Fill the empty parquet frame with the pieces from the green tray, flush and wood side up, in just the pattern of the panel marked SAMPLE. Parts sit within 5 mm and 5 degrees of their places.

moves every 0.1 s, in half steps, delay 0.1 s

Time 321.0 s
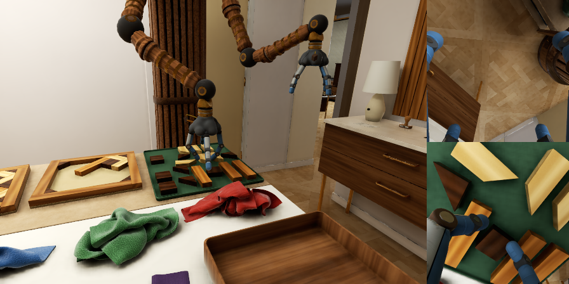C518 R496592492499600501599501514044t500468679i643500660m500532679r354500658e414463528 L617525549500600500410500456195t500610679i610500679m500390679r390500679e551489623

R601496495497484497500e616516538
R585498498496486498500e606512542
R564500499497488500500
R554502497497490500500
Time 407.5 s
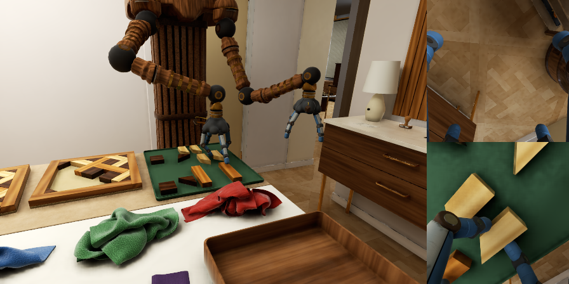C518 R505599524500600500594500535034t500474678i636500666m500527678r366500668e408492512 L617580549500600500410500456195t500610679i610500679m500390679r390500679e551544623

R489468499i492500505r506500504e493480493
R476474498500502500500i493500504r502500501e483480494
R459478494500506500500i497500502r503500502
R440482487500508500500i496500502
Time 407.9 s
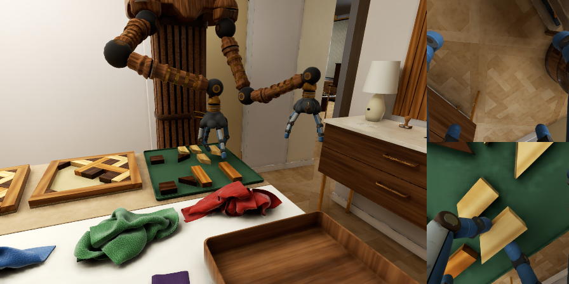C518 R501592524500600500594500534034t500474678i626500673m500527678r372500672e404488510 L617580549500600500410500456195t500610679i610500679m500390679r390500679e551544623

R419488482500510500500
R403492480501514501500i498500501e410486509
R393496478501514501500i497500501e405482514
R391498478501514501500e403482521
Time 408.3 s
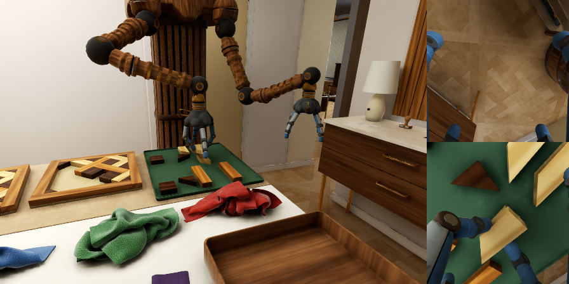C518 R482590519500600500597500525034t500474678i623500674m500527678r375500674e387485512 L617580549500600500410500456195t500610679i610500679m500390679r390500679e551544623

R391498478500514500500e401482528
R391500478500514500500i496500502e405482533
R391500478501516501500i495500502e412478534
R392498477501516501500
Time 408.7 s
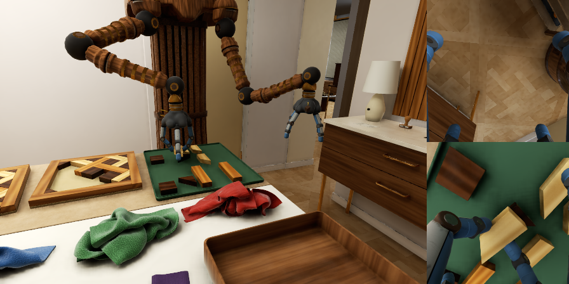C518 R458590514501600500599499514034t500474678i620500676m500527678r375500674e363481518 L617580549500600500410500456195t500610679i610500679m500390679r390500679e551544623

R392498477500514503500
R392498477499514501500
R392498480500514500500e427474548
R392498480501514501500e434472547
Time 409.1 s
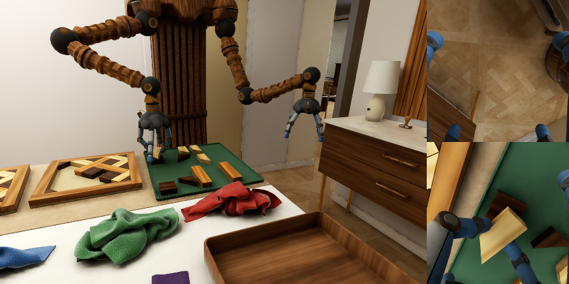C518 R433590508500600500600500503034t500474678i616500677m500527678r375500674e343476528 L617580549500600500410500456195t500610679i610500679m500390679r390500679e551544623

R392498477501514501500e440472547
R392498477499516501500e443474550
R392498477499516501500e448476550
R393498478500514500500e454476547
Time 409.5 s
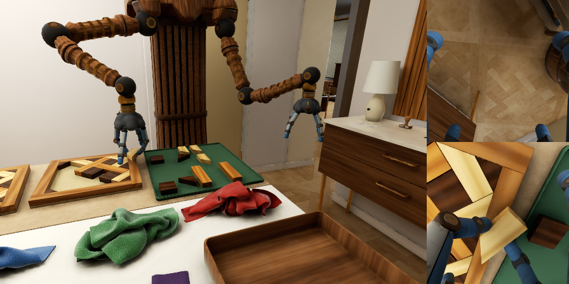C518 R409591502500600500600500491034t500474678i616500677m500527678r375500674e328469540 L617580549500600500410500456195t500610679i610500679m500390679r390500679e551544622

R392498480500514500500
R392498480500514503500
R392496477500514503500
R395496477500516500500e473484538
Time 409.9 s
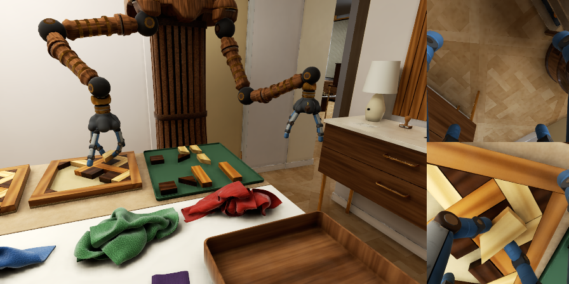C518 R384590497500600500598500481034t500474678i616500677m500527678r375500674e318464552 L617580549500600500410500456195t500610679i610500679m500390679r390500679e551544622

R393498478500516500500e474488540
R393498478499514501500e479492536
R398500480499512501500e485496528
R407500482499512501500e489500521
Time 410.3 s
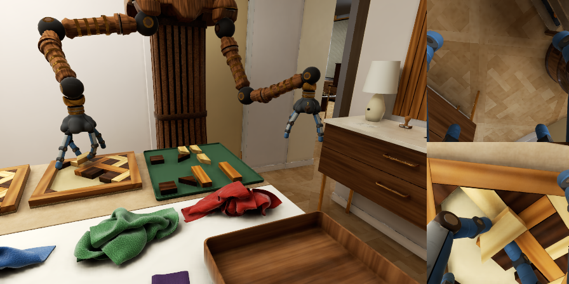C518 R360591491500600500595500470034t500474678i616500677m500527678r375500674e311461561 L617580549500600500410500456195t500610679i610500679m500390679r390500679e551544622

R424504485499512501500e494506514
R442508490499508501500e497508508
R465510494499504501500
R482510498
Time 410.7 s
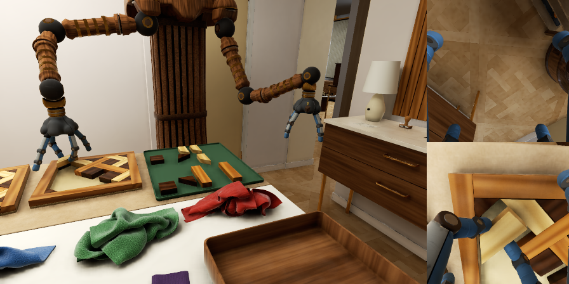C518 R344593488500600500593500463034t500474678i616500677m500527678r375500674e309462566 L617580549500600500410500456195t500610679i610500679m500390679r390500679e551544622

R493506501499502501500
hold
hold
hold
